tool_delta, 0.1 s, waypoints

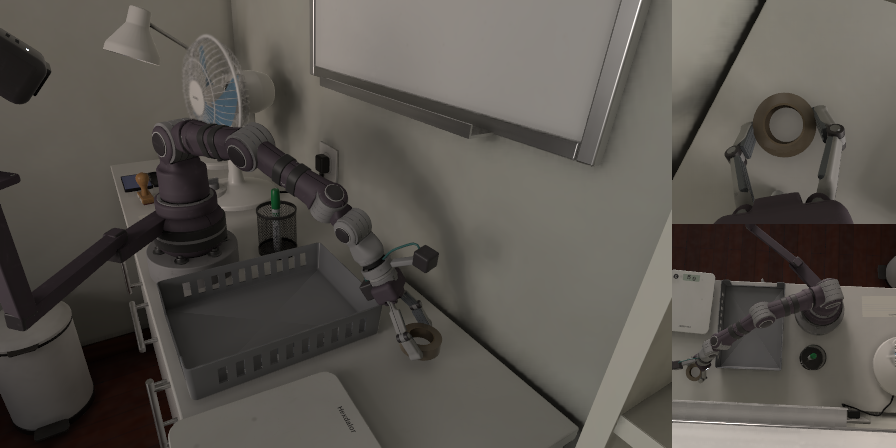R 130 431 497, 53 82 -21, -36 0 -93, 58. Camera 475, 1 45 89, 100 -2 0

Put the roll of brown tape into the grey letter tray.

R499500410500500499494
